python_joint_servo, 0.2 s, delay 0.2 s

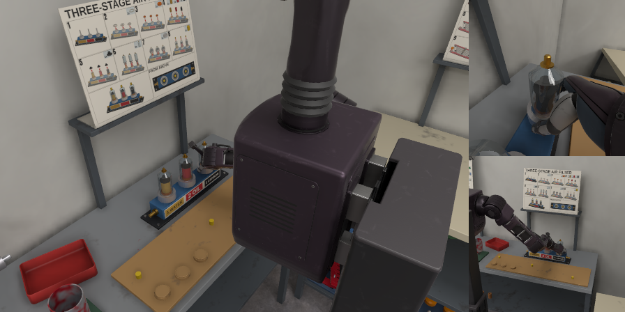R joints 19 36 -28 66 -10 -58 135, 533 -429 74, 59 -3 -81, -6 -100 0, 51, tips 11 5 104, 20 69 105, 5 70 105, -8 36 47, -18 35 42. Torso joints 850. Base. Camera -91 410 852, 42 -70 -58, -85 -53 2
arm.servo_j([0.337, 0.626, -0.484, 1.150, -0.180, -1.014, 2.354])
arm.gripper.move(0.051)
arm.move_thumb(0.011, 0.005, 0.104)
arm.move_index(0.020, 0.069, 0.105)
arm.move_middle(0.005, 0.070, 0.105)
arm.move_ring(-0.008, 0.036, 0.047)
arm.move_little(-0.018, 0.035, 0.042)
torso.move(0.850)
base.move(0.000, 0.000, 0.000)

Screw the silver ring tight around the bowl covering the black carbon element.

arm.servo_j([0.339, 0.623, -0.482, 1.148, -0.182, -1.025, 2.360])
arm.gripper.move(0.062)
arm.move_thumb(0.011, -0.002, 0.104)
arm.move_index(0.019, 0.077, 0.105)
arm.move_middle(0.005, 0.078, 0.105)
arm.move_little(-0.018, 0.034, 0.043)
